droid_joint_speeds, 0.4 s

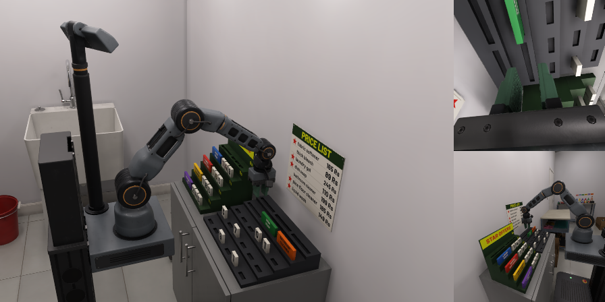R joints 2 32 92 1 56 -91, 555 -13 188, 0 1 -100, -100 1 0, 25. Torso joints 523. Base. Camera -90 -1188 978, 35 84 -42, 93 -37 4

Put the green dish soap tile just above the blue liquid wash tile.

[0.39, 0.28, -0.19, 0.00, -0.08, -0.39, 0.73, 0.000, 0.000, 0.000, 0.000]
